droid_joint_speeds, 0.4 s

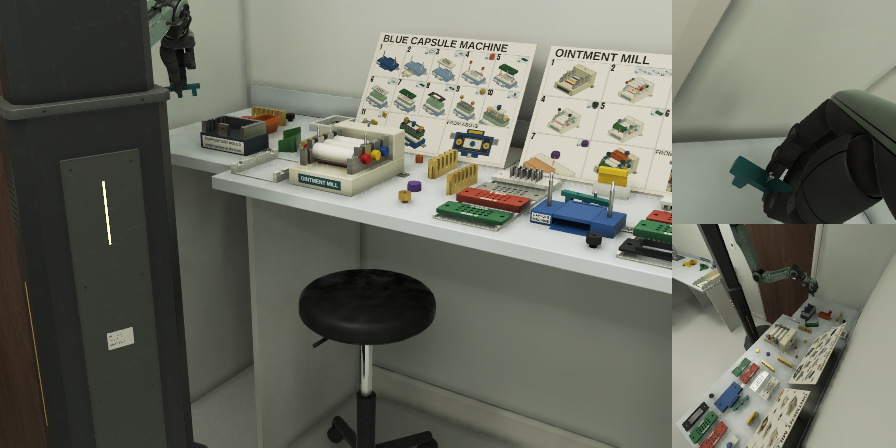R joints 55 7 103 20 -65 -31, 470 -411 155, 14 -15 -98, 88 -43 19, 11, tips 19 40 149, 31 69 150, 8 71 150, -14 51 67. Torso joints 826. Base. Camera -1432 378 533, 78 -52 -35, -55 -83 -1

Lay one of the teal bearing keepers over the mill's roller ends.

[0.17, -0.36, 0.41, -0.82, 0.29, 1.30, 1.00, 0.000, 0.000, 0.000, 0.000, 0.000, 0.000, 0.000, 0.000, 0.000, 0.000, 0.000, 0.000, 0.000, 0.000, 0.000, 0.000]
